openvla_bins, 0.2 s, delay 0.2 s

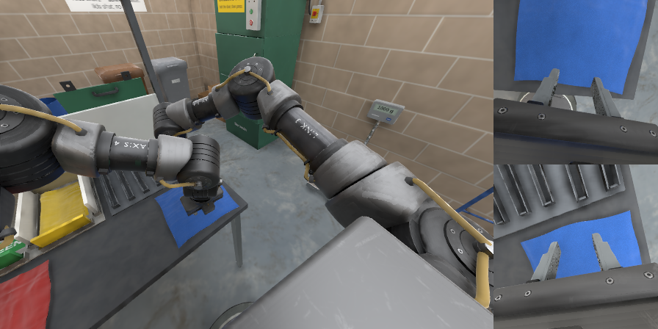R -259 36 669, -20 50 84, 81 -40 43, 50. L -146 142 554, -20 50 84, 81 -40 43, 50. Base. Head -32 43. Camera 564, 0 -73 -68

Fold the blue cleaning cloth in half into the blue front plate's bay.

127 139 137 128 127 127 116 129 139 137 128 127 127 116 128 128 128 128 128
